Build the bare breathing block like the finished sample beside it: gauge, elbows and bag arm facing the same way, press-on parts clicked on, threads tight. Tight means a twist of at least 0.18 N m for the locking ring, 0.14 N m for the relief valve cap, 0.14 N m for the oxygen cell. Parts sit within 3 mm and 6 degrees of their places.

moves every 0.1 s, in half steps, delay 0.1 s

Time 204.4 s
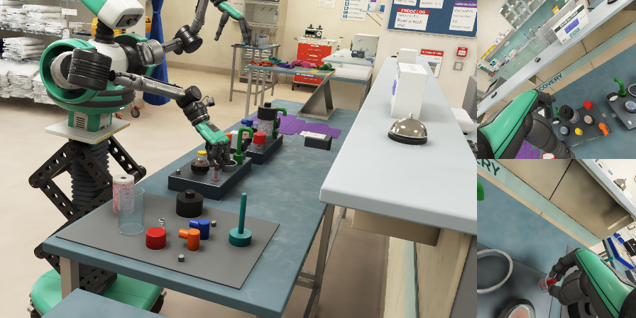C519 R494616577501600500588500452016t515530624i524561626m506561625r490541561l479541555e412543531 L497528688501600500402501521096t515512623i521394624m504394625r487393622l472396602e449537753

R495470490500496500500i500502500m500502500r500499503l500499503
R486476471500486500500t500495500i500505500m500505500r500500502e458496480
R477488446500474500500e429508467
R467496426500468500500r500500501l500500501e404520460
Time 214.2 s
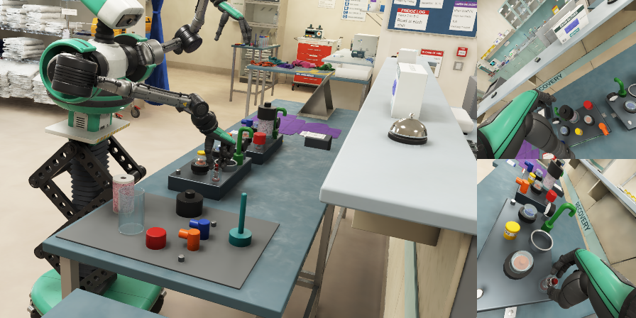C519 R494616577499600496575504566026t514526624i524568625m506567625r490541562l478539556e404547527 L497528688501600500402501521096t515512623i521394624m504394625r487393622l472396602e449537753

R497460492500498500500t501497500i500502500m500503500r500500502
R487452467500496500500t501491500i500506500m500508500r500500502l500500502
R475454439501492501500t500486500i500512500m500513500
R466464414501490501500t500486500i500513500m500513500r500499501
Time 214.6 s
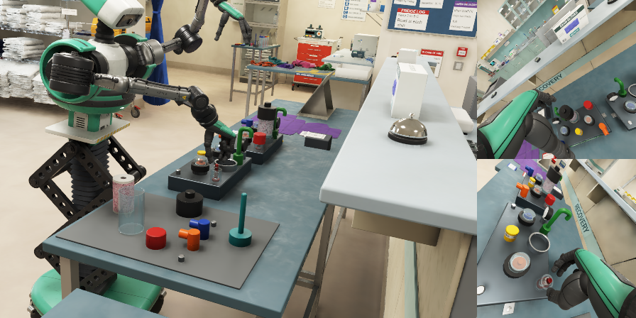C519 R492609573499600496573504568037t515521624i524573625m506573625r490541564l479539559e398547525 L497528688501600500402501521096t515512623i521394624m504394625r487393622l472396602e449537753

R462476400503490500500m500509500r500499501e443512482
R462486394503490500500e446512485
R460490393500490500500e452514491
R459496394499490501500e460514490
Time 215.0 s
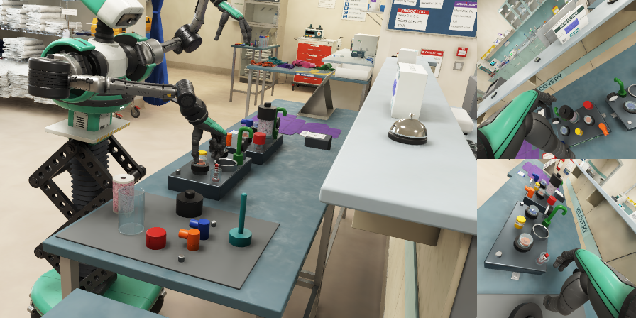C519 R484604552500600498568502573059t515510624i524584625m506584625r490540565l478539559e387550522 L496528688501600500402501521096t515512623i521394624m504394625r487393622l472396602e449537753

R459496394501490501500e466510496
R459498394501490501500
R460502393500490500500
R462508394500490500500
